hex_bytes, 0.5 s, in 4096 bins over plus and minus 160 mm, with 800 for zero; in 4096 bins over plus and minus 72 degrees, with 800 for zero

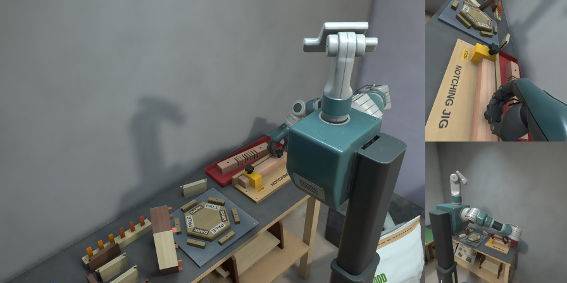R 244 1105 1422, 1 100 1, -96 2 -27, 24, tips 5 27 123, 25 66 125, 5 67 125, -10 40 60, -21 40 54. Base. Camera 1186, -3 59 81, 100 5 0

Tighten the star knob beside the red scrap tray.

80480F7F97F97FC93AE9384E8107E680080080080080080080280E7E87FC80A7F3800800800
